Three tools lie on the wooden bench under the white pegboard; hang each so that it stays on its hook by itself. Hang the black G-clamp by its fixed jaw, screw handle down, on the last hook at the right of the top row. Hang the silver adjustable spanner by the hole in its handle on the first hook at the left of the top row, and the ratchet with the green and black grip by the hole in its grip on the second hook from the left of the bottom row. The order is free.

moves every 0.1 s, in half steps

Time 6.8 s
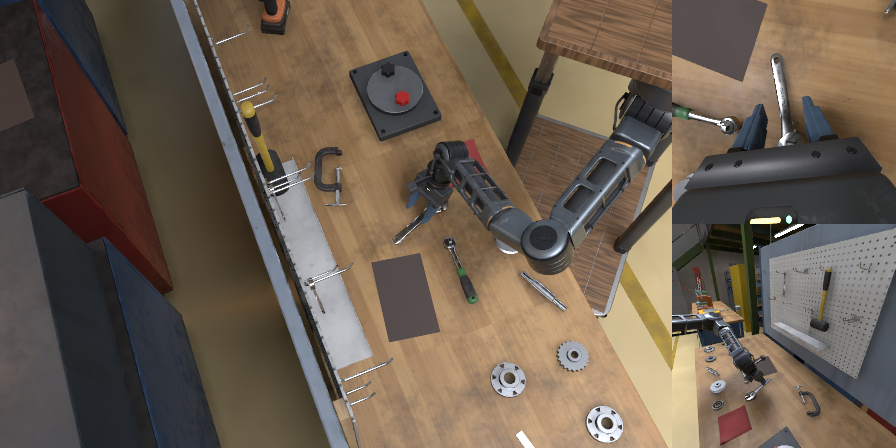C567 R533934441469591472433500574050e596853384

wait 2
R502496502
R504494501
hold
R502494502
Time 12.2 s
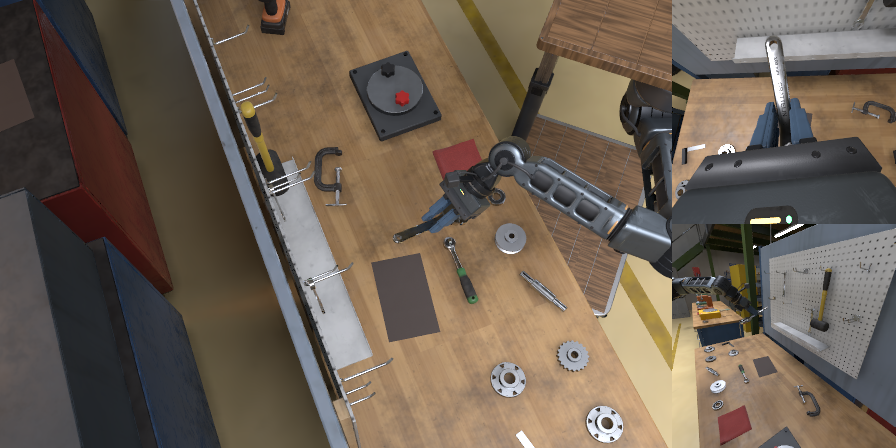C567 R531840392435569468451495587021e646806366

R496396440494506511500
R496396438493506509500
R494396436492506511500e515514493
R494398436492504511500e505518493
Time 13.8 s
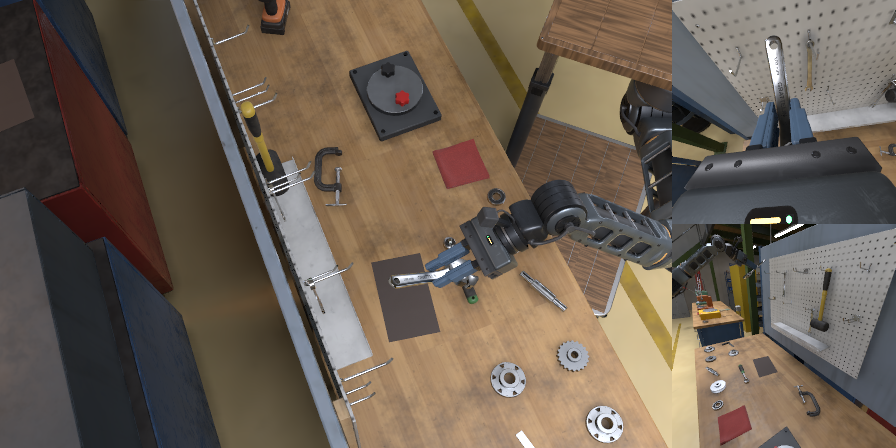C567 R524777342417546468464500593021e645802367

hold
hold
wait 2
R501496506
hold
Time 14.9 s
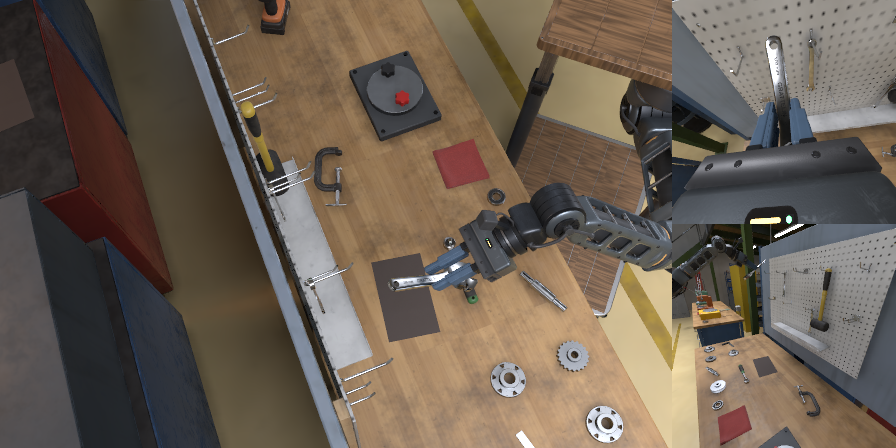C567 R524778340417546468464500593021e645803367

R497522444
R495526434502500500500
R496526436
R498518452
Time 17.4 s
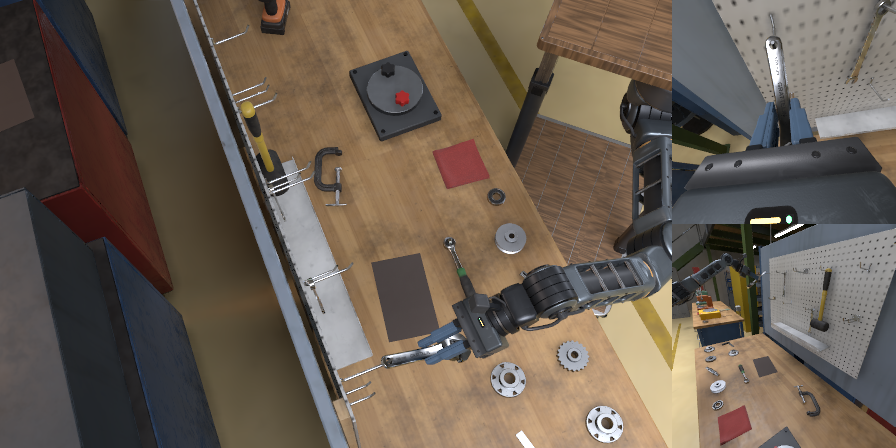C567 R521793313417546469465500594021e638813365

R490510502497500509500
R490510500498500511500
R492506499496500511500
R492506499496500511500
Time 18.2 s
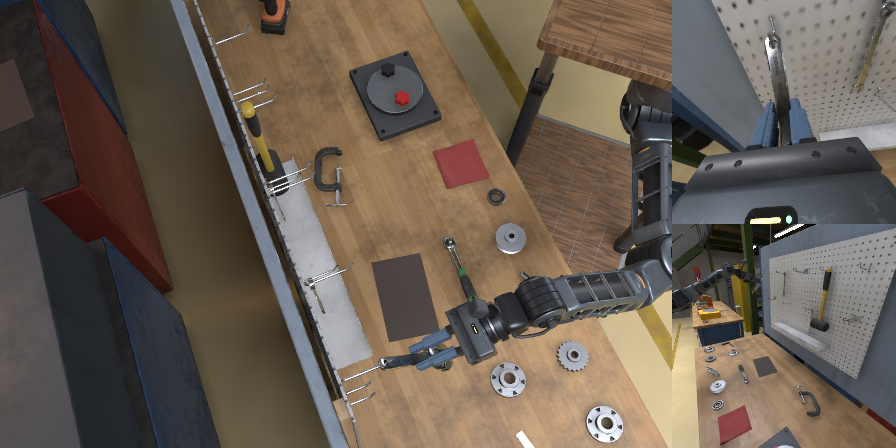C567 R516798311411530466465500594021e641823363

R494510499497500509500
R496510499499500506500e498528498
R496508501499500504500
R498504502
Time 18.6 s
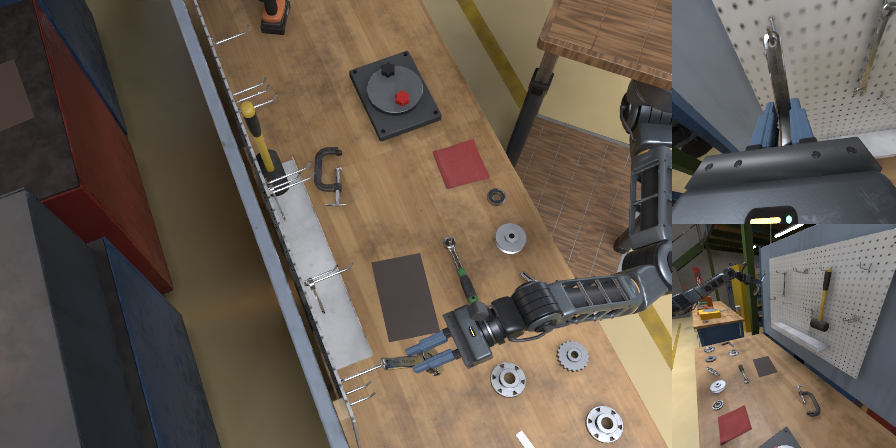C567 R515800311409524466465500594021e641829362

hold
hold
R498502502498500502500
R494504501497500507500
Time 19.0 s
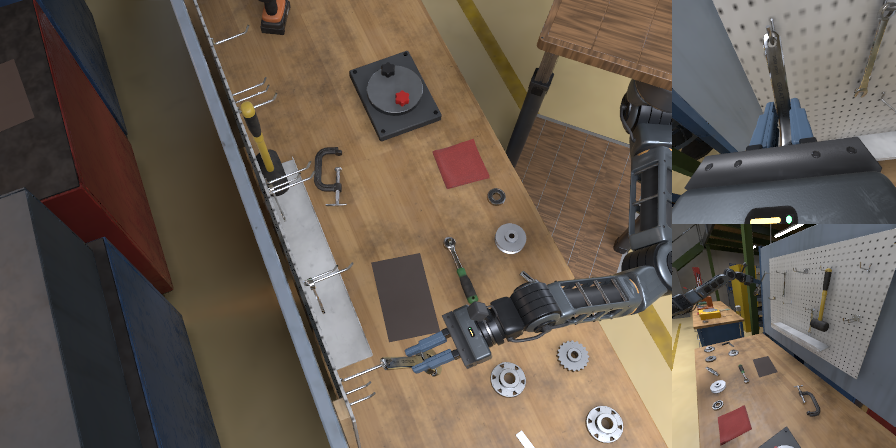C567 R515801311409522465464500593021e641830362

R492504499496502511500
R489504498496502513500
R488502498494500515500
R488502498494498515500
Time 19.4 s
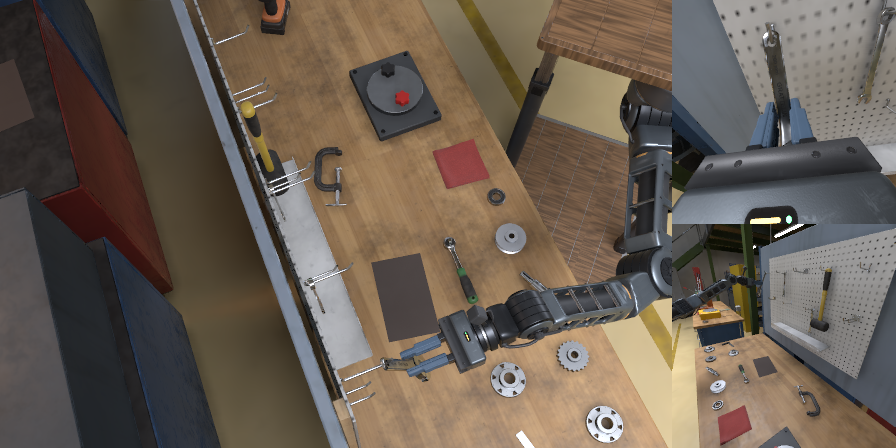C567 R512802310407510465465500594021e640836362

R488502498494500515500
R488500498495500517500
R486500498495500517500
R486500498493500517500
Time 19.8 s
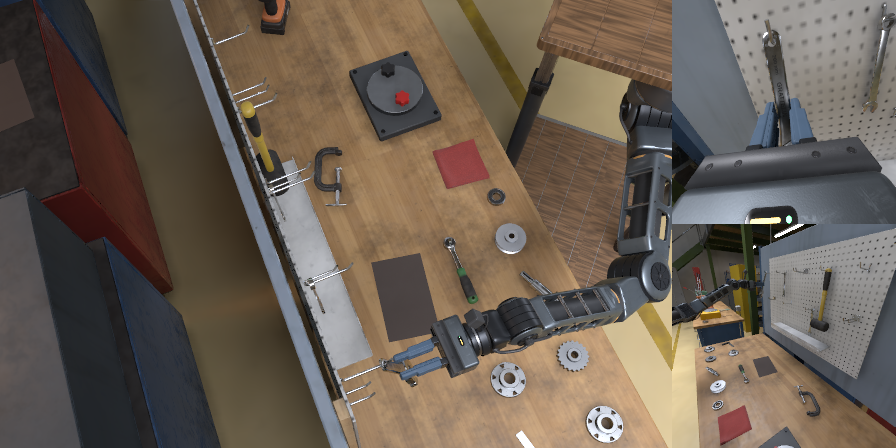C567 R509803308406498465465500594021e638843362

R485500496493500519500
R483500497493500519500
R482498499493500519500
R483498497493500517500
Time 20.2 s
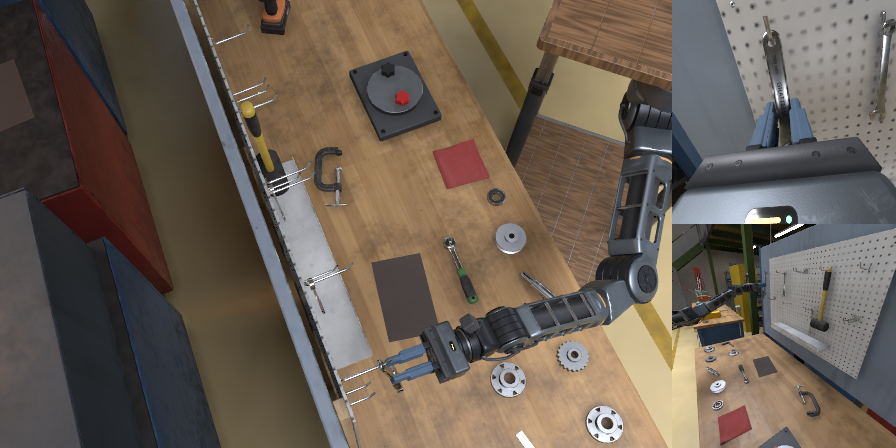C567 R505804307408483465465500594021e634849364

R485498496493500517500
R485498496495500517500
R490496500496500511500
R494492501
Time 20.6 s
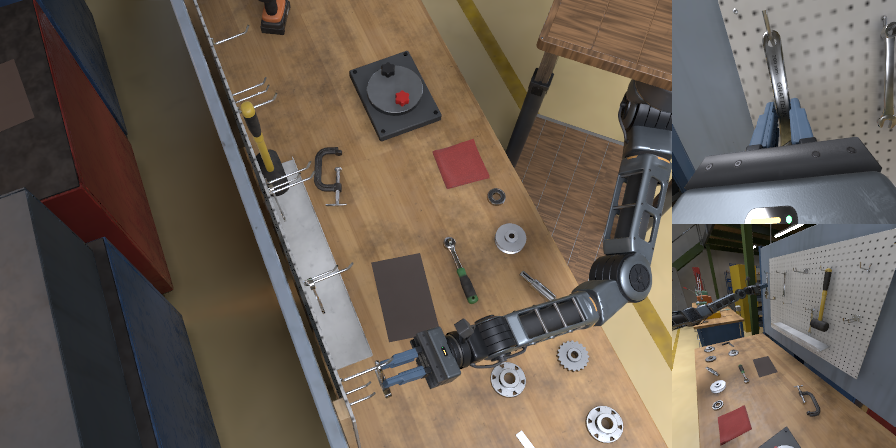C567 R502804306410474466465500594021e631849365

R498492502
R500494502500500502500
hold
hold
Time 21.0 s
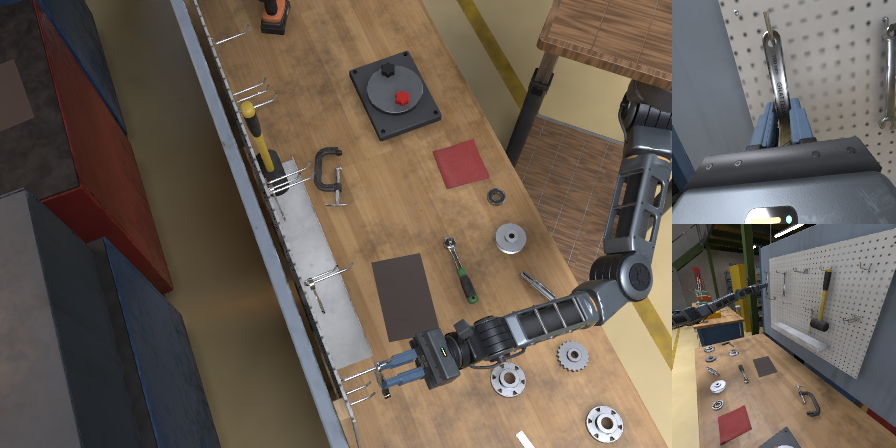C567 R502804305410473466465500594021e631848365

hold
hold
R501494506
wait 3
R503496504500500500529
hold
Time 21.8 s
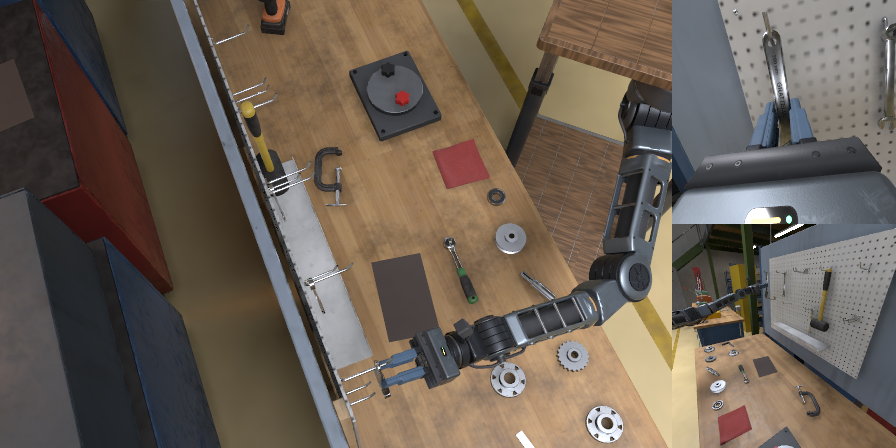C567 R502804306410473466465500594021e630848365

hold
hold
hold
hold
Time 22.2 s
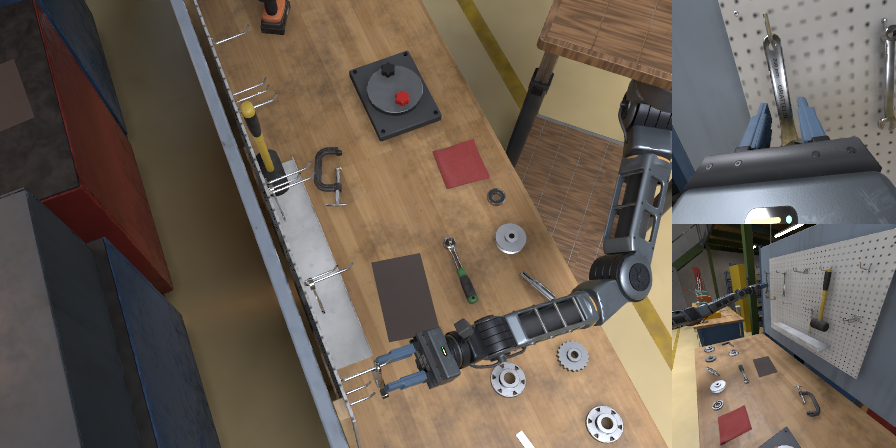C567 R502804306410473466465500594043e630848365

R501498504
hold
hold
hold
R511496508
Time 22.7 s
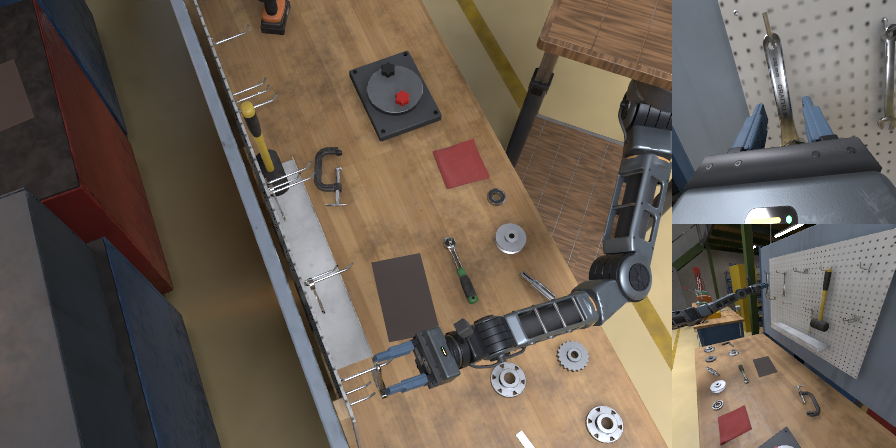C567 R502804306410473466465500594050e630849365

R525496514
R546498519
R563498526
R567504540499500496500
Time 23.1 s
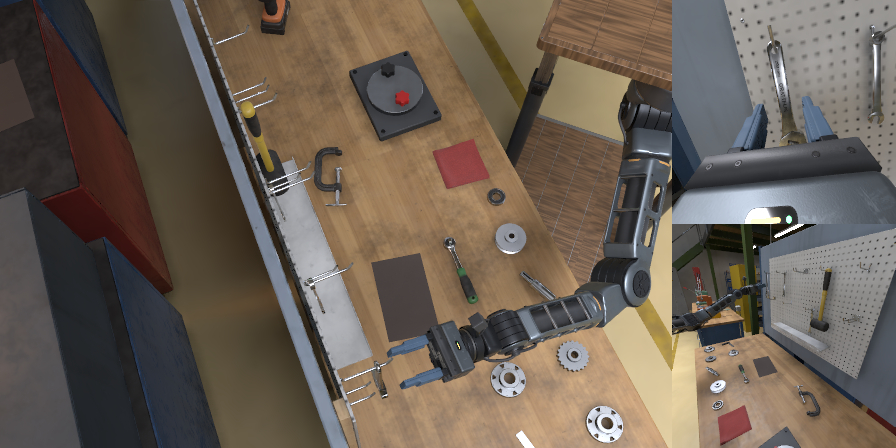C567 R510804309410473466465500594050e635860365

R556516556501502492500
R537534575502502486500e532560511
R515550593503502479500
R497558604504504473500
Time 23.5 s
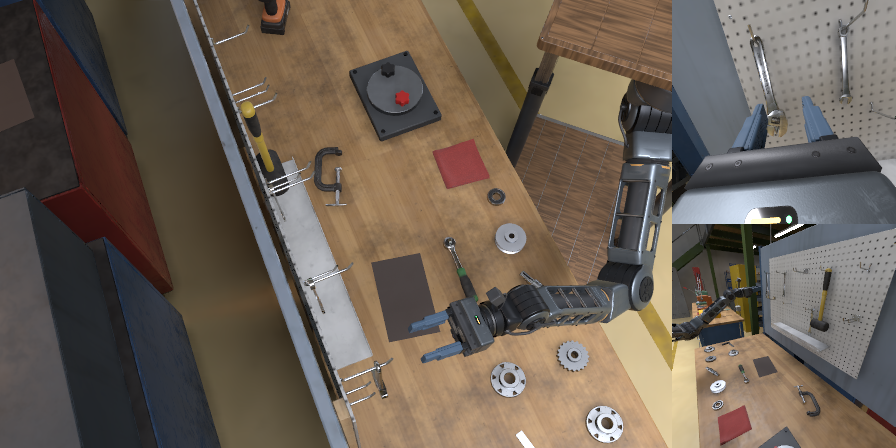C567 R519811324407483466465502594050e641873368

R483564608504504473500
R477568609504504473500
R473570608504504473500
R472566604504504473500e482512511
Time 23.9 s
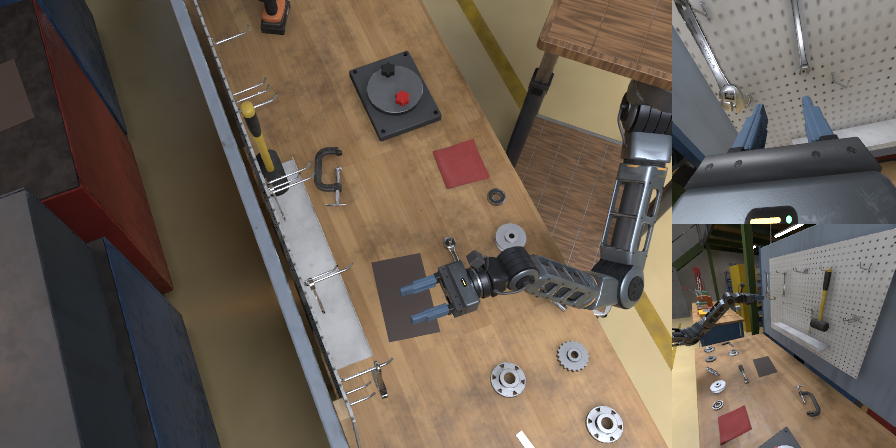C567 R514826346405502468469506595050e639881372

R471568604504504473500e477506510
R471568604504504473500
R468568603506506473500
R468568603506506473500
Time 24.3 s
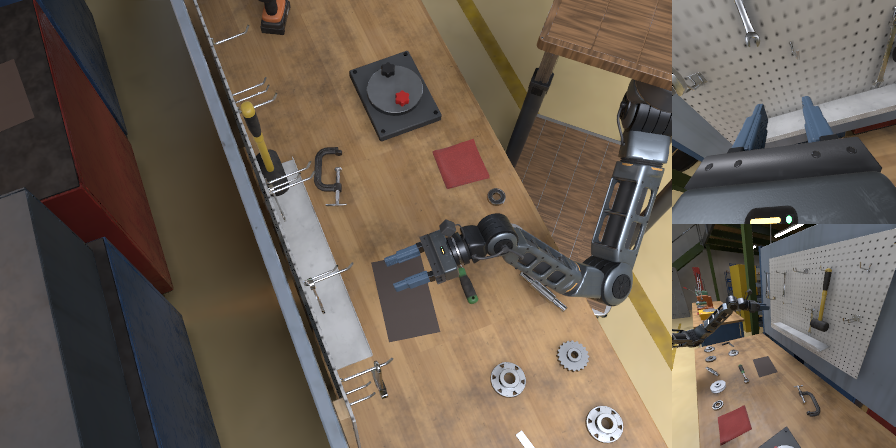C567 R508841367407522472473508596050e633883375

R470568600504506473500
R470570602504504473500
R470568602504504473500
R468568601504506473500
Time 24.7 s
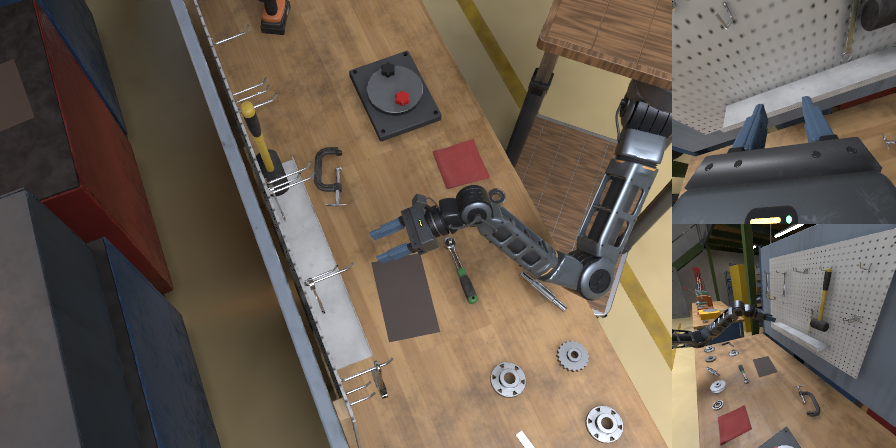C567 R501856388412540476478510597050e622883379

R468570599504506473500
R470570600504506475500
R470570600506506475500
R470570598506506475500
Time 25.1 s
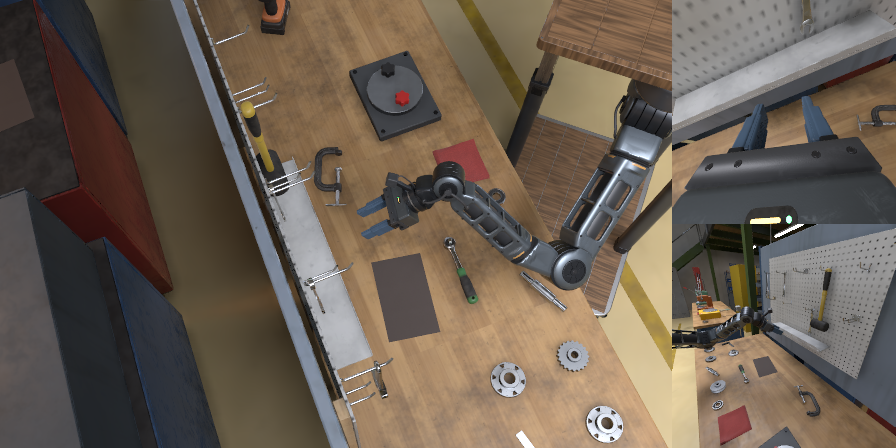C567 R493872409420557481484510598050e610882385

R470570598504506475500
R472572598504506475500
R472572598506508473500
R471572596506508475500
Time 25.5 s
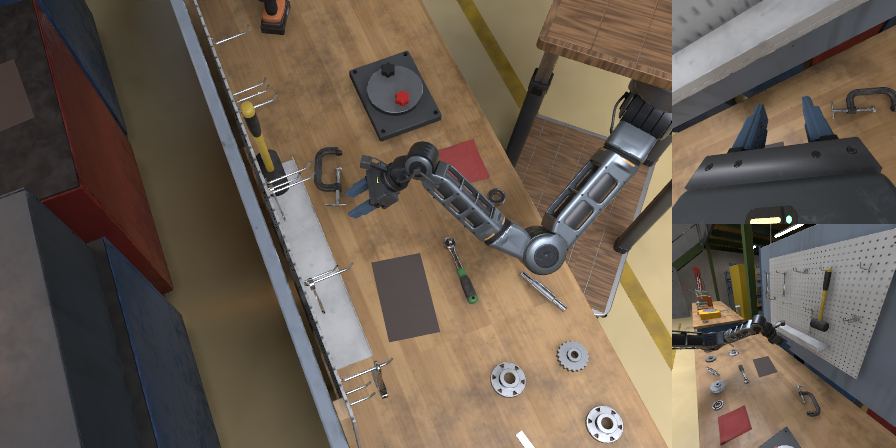C567 R487888429431572487491508599050e597881395

R471572596506506475500
R471574596506506475500
R473574594504508475500
R474578587504508475500
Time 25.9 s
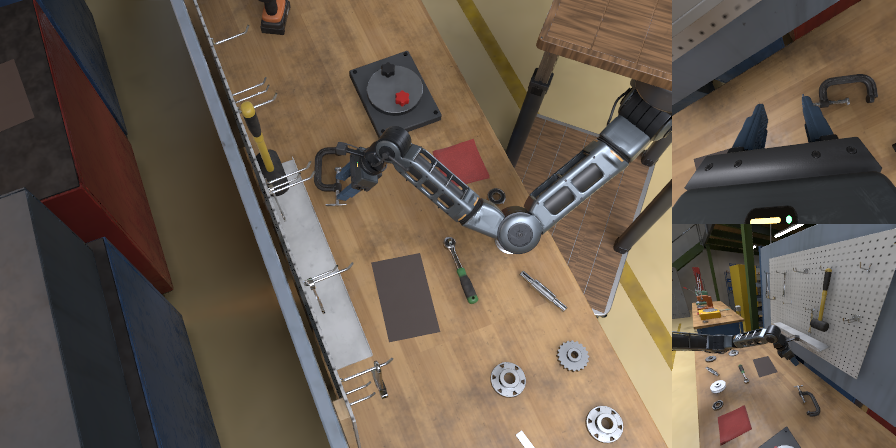C567 R480904448446584493497506600050e585880408

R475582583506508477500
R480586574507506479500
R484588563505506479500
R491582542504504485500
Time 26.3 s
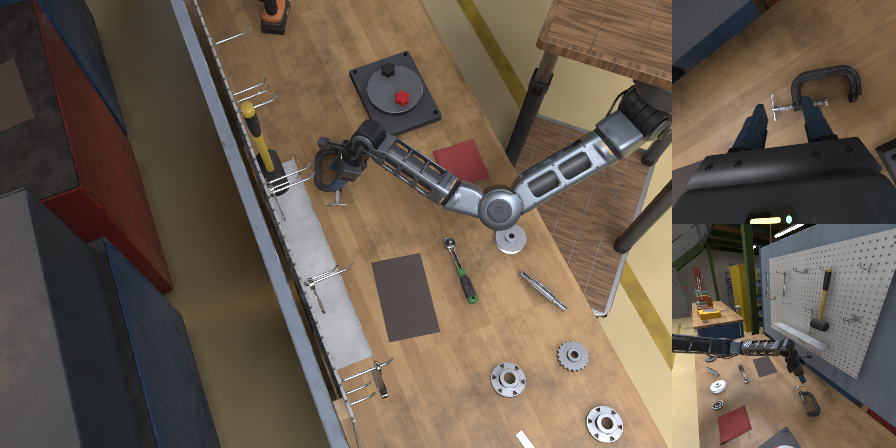C567 R475923464461592499502502600050e577880423

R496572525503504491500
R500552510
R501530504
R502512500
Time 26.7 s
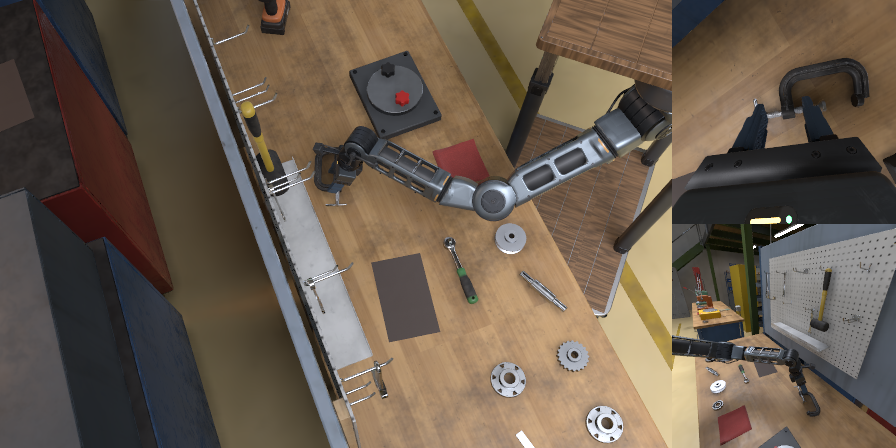C567 R474936467464593501504500600050e576882428

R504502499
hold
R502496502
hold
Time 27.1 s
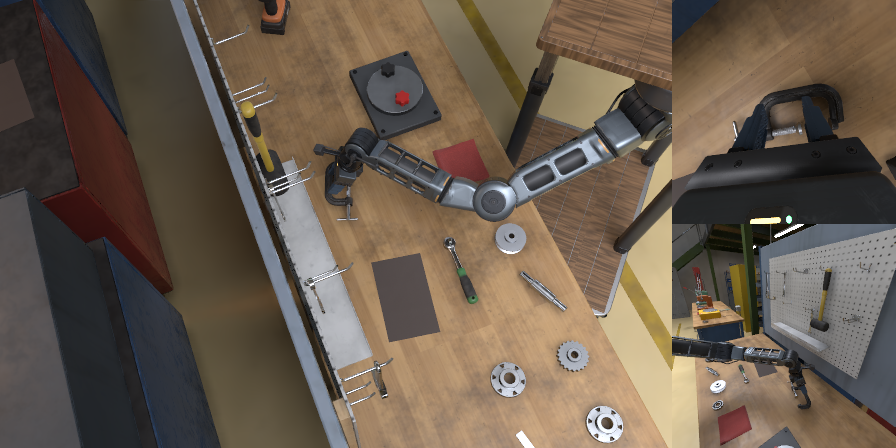C567 R474936467464593501504500600050e576883428

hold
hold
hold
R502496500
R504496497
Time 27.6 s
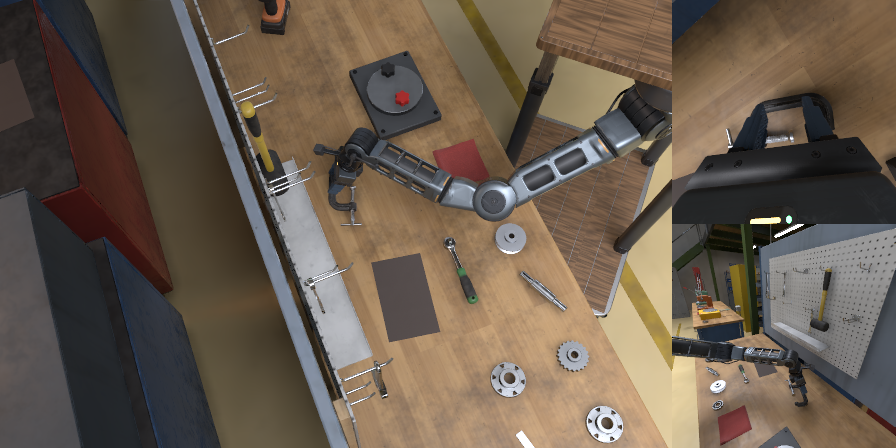C567 R474936467464593501504500600050e576883428

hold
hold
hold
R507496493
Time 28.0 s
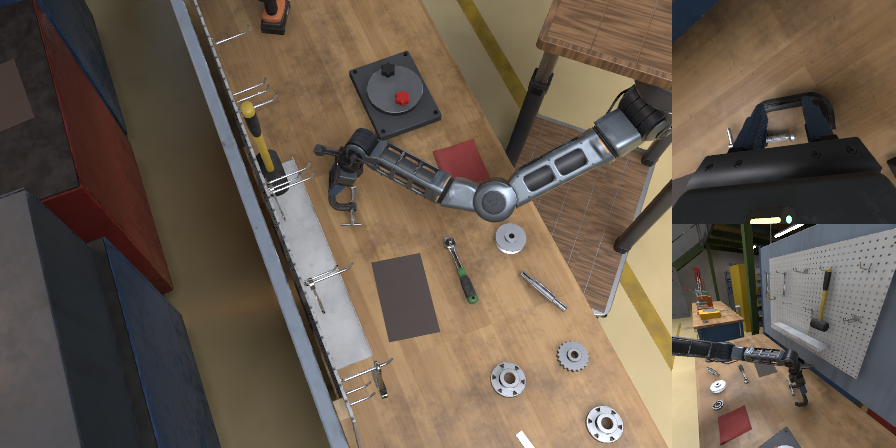C567 R474936467464593501504500600050e576883428

R515494483
R529494467
R539494453e537528453
R544496444
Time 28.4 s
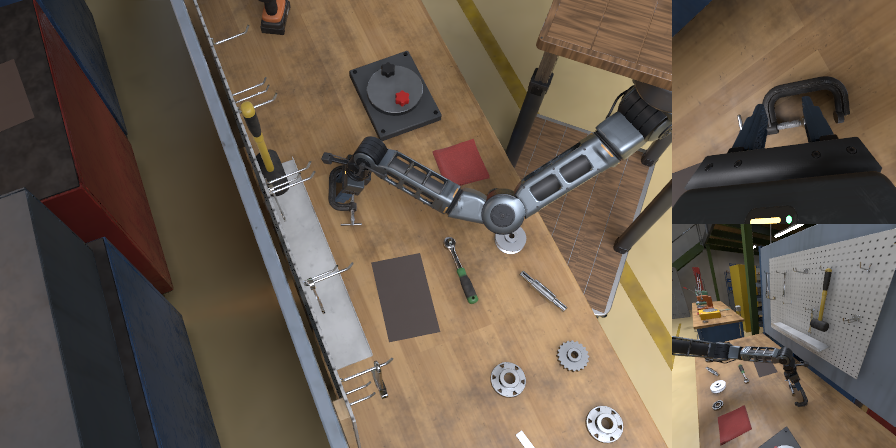C567 R480936459464593501504500600050e581886421

R544498446
R534496460
R522498476
R511496490
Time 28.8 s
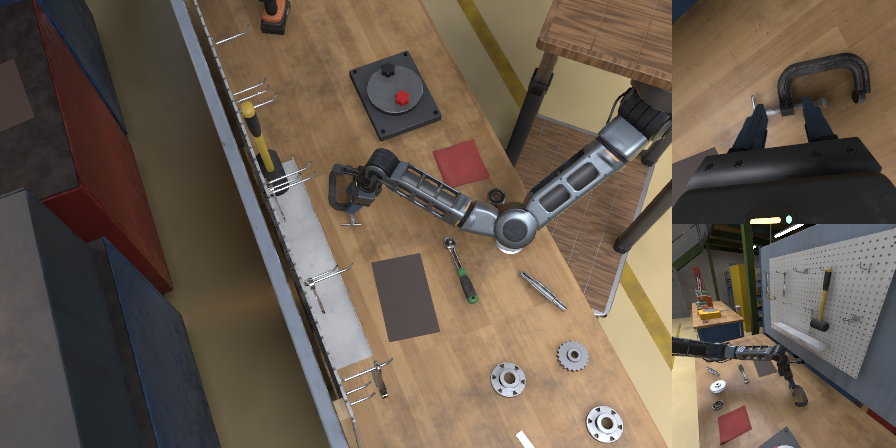C567 R486936451464593501504500600050e588890414

R506496497
hold
hold
R502496500
hold
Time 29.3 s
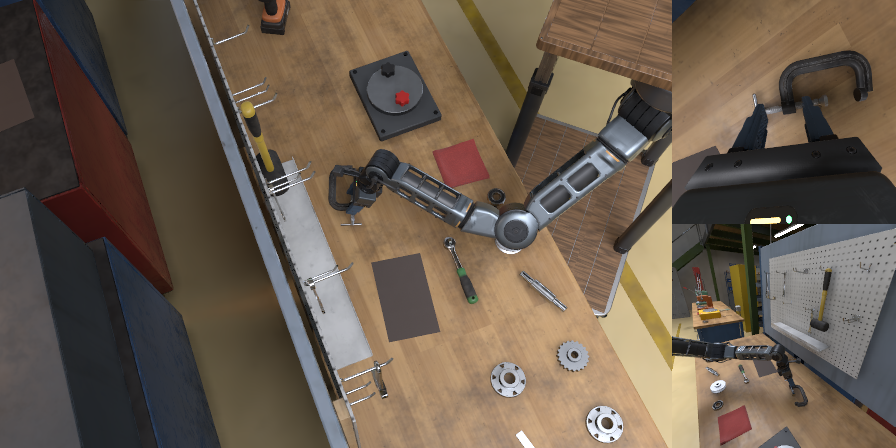C567 R487936451464593501504500600050e589891413

R500498502
R493500505
R487506506500498500500
R483518507
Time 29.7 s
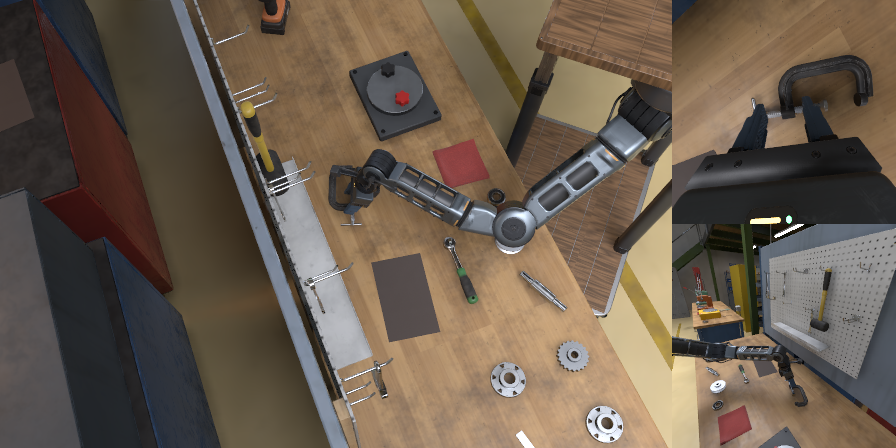C567 R484938452464593501503500600050e587890414

R483530507
R489534506
R496534503
R500524500
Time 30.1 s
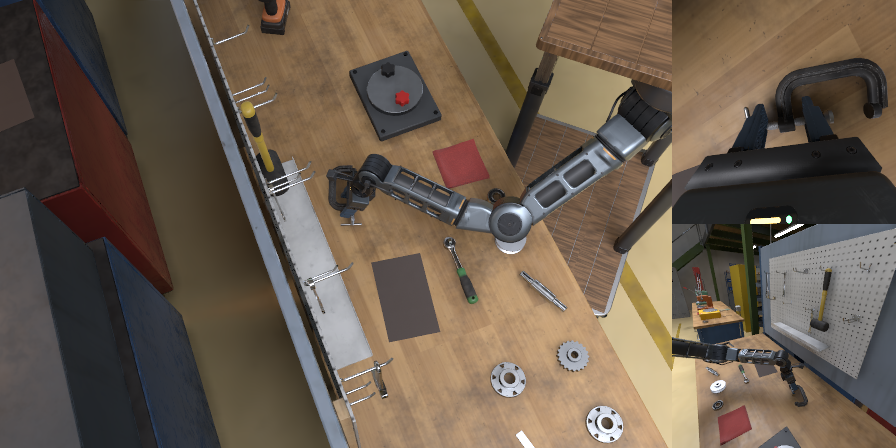C567 R482945452465594501503500600050e586891418

R502512502
hold
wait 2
R502498500500500500460
R502500502500500500460
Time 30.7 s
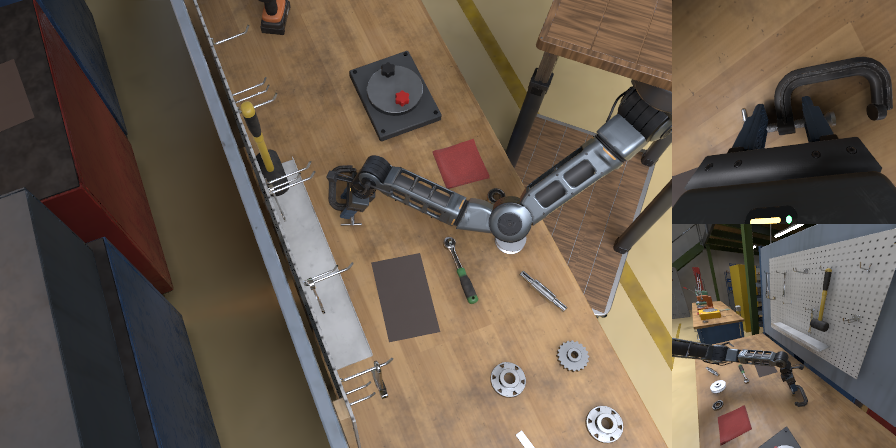C567 R482946452464593501503500600050e586892418

R502500502500500500460
hold
R502498500500500500460
R502496500500500500462
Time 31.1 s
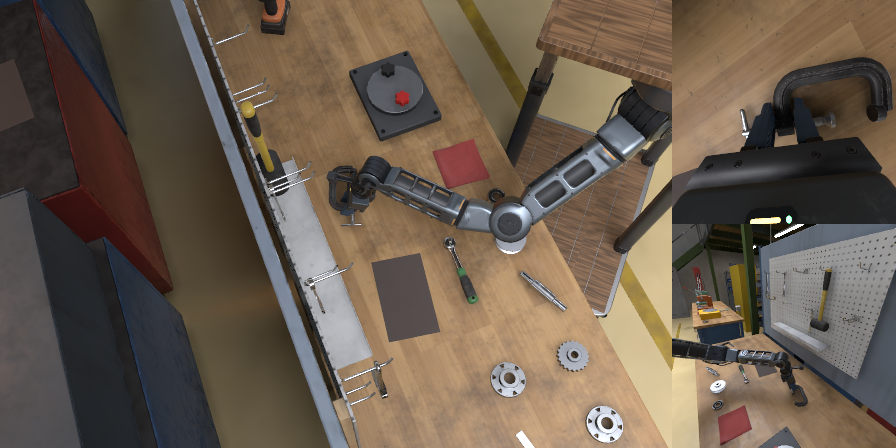C567 R482947452464593502503499600025e586892418

hold
hold
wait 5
R500494502
hold
